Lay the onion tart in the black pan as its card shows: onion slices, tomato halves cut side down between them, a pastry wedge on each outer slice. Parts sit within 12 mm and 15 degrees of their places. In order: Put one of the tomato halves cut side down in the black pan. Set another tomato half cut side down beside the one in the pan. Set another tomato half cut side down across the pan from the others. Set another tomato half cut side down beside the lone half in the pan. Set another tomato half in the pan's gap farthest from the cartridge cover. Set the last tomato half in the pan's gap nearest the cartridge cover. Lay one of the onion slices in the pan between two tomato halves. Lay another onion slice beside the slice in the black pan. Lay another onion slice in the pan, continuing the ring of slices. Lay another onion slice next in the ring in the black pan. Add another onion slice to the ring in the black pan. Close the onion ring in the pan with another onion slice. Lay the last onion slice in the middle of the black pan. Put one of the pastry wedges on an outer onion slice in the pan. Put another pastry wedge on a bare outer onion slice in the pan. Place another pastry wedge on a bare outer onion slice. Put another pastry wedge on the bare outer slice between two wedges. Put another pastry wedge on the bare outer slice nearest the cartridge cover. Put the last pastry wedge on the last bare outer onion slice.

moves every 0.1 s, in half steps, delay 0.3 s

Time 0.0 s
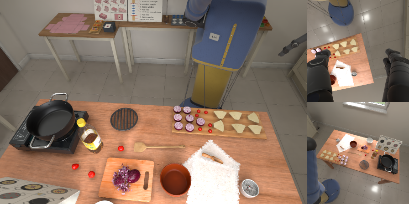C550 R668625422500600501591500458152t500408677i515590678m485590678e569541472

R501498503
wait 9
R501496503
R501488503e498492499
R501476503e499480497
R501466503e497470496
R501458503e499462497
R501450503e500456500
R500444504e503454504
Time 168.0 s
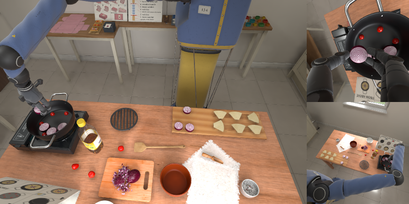C550 R340682396478597509589524462046t500466676i515534678m485534678e396570488

hold
R504494505
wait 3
R504520505
R503546506
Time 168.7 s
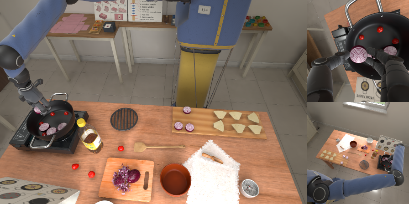C550 R340682396478597509589524462046t500466676i515534678m485534678e395570488

R503564506502500501500
R503568504501498503500
R503562504
R503548504
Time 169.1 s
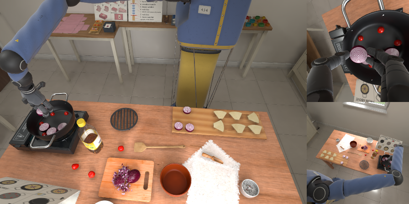C550 R341691396478597510589524462046t500466676i515534678m485534678e396574486

R504530502e508518477
R505520503
R505510503
R503504504
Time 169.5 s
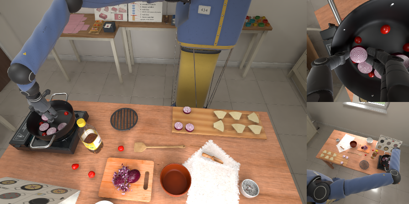C550 R340703397477597510589525463046t500466676i515534678m485534678e396579484

hold
hold
R504496502
hold
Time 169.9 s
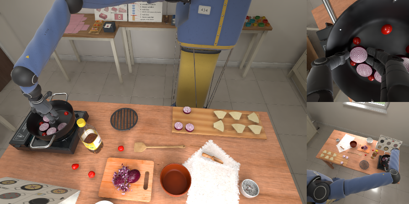C550 R340705397477597510589525463046t500466676i515534678m485534678e396579484

Rt500504499i500498500m500497500
Rt500501500i500499500m500499500
Rt500499500i500501500m500501500
Rt500498500i500502500m500502500
Rt500497500i500503500m500503500
Rm500503500
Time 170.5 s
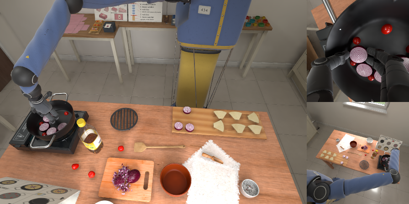C550 R340705397477597509589525463047t500465677i515534678m485535678e396579484

Ri500502500m500503500
Ri500502500
Rm500503500
Ri500502500
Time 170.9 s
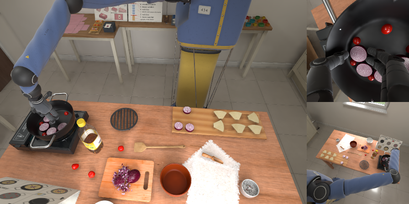C550 R340705397477597509589525463053t500462677i515537677m485538677e396579484

R504496502
R504488502
R504478502
R503458504t500499500i500499500m500499500
R509440505500502500500i500499500
R531426506498504499500
R558426511498508499500
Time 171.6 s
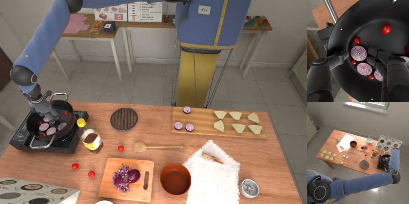C550 R340703397477597509590525463054t500462677i515538677m485539678e396578485

R584440517498510499500e493478526
R602458518498512499500e494484524
R608474519499512497500e495492522
R611478518497514496500
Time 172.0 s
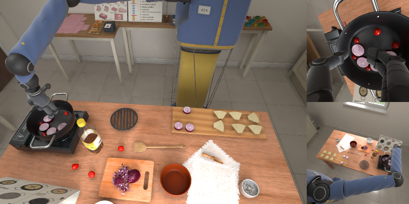C550 R349688398478597508588524459054t500461677i515538677m485538678e393572494

R612482521497516496500
R612484521497516496500
R613486519496516495500e499496506
R613488519497516494500e502486501
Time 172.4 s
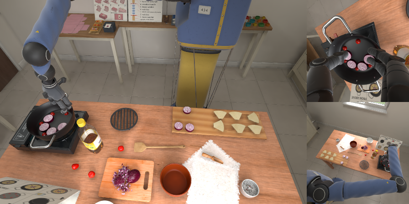C550 R372682402479597508584522450054t500461677i515538677m485538678e391570501

R614490517497516494500e504486493
R615494515496518495500i500500501e504492489
R614500513496518495500e506496481
R616506509497520494500e511480472
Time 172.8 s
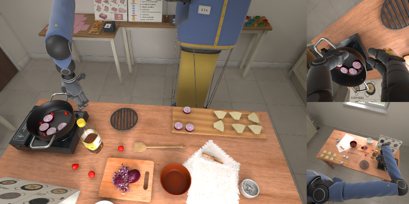C550 R395680406482598507578519440054t500461677i515538677m485538678e391568503

R615510506497520494500e513476468
R613510505496520495500e513490464
R612516507496520495500e512502461
R613520503497520494500e512508457
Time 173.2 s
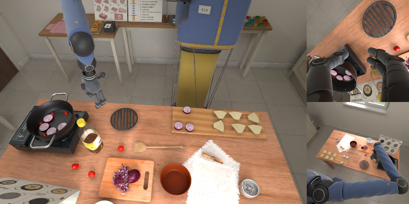C550 R420681409485599506569515429054t500461677i515538678m485538678e393563498

R614524501497520494500e516508450
R612526500497520494500e522508444
R613528498497518494500e523510442
R611530497496518495500e524516440
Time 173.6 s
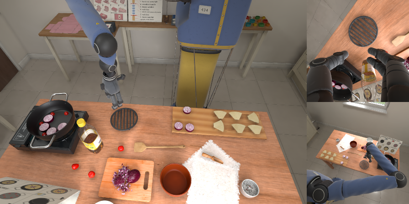C550 R443684409488599505557511419054t500461677i515538678m485538678e397563487

R610532495496520495500e530516434
R609534494497520494500e532518433
R607536493497518494500e534522434
R606536494496518495500e537526433
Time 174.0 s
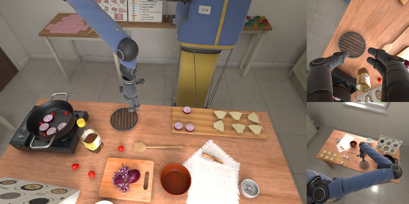C550 R467691409490599504545507411054t500461677i515538678m485538678e404565472

R607538493496518495500e543528430
R606540490497516494500e548532430
R606542490498516495500e550538430
R603542491497516496500e551540432
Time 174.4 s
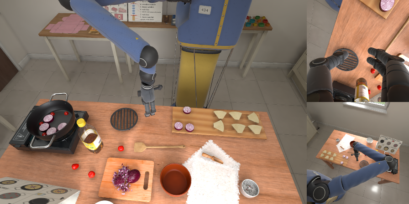C550 R489699407494600502532504406054t500461676i515538678m485538678e414569455

R604544489496514495500e557542433
R600542489496512495500e556544440
R585536490497512496500e543556455
R568528492497512496500
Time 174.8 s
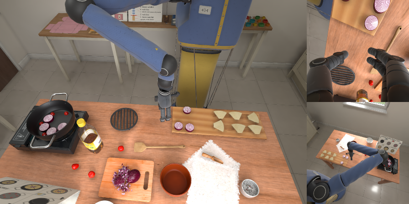C550 R512709405496600502521503402054t500461676i515538678m485538678e428576438

R545520497497510496500
R530510499497508496500
R516506500499506497500
hold
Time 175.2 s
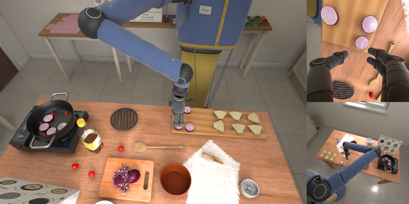C550 R529717403499600501512501401054t500461676i515538678m485538678e437585429

hold
hold
hold
hold
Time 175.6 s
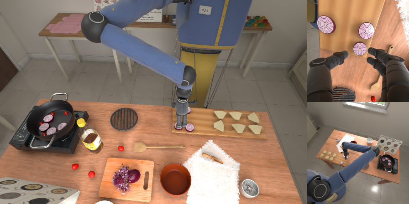C550 R532718402500600500508500400054t500461677i515538678m485538678e438587429

hold
R501498503
hold
R502498501
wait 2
R504514497t500496500i500504500m500503501
R507530492
R507536495499500502500
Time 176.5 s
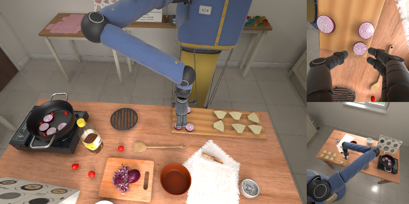C550 R531718402500600500508500400054t500461676i515538678m485538678e438587429

R506534497
R503532499e504518497
R502526501
R504516502
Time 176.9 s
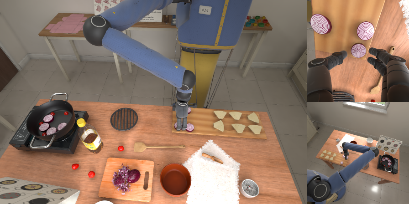C550 R532725401500600500508500400061t500457676i515541678m485541678e440592427

R503510504
hold
R502498501
hold
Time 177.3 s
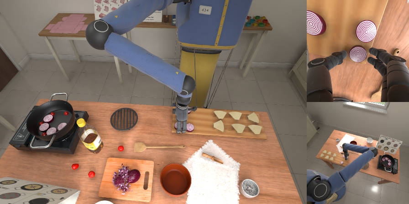C550 R532730401500600500508500400061t500457676i515541678m485541678e441594427

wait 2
Rt500508500i500491500m500494500
Rt500511500i500489500
Rt500505500i500494500m500494500
Rt500504500m500494500
Ri500497499m500498499
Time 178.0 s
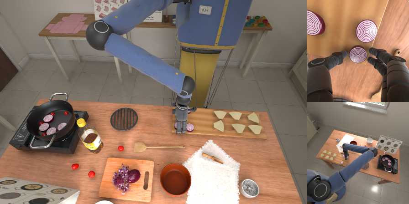C550 R532731401500600500508500400054t500461677i515537678m485538679e441595427

Rt500506499i500495499m500497499
hold
Ri500495499m500496499
hold
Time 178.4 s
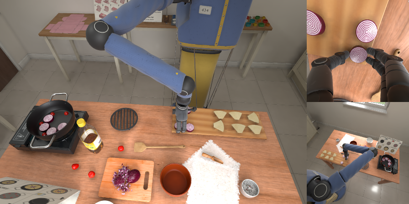C550 R532731401500600500508500400047t500465677i515534678m485535678e441595427

Ri500495499
hold
R502494501
R502484501
R503468504
R503448504500498500500
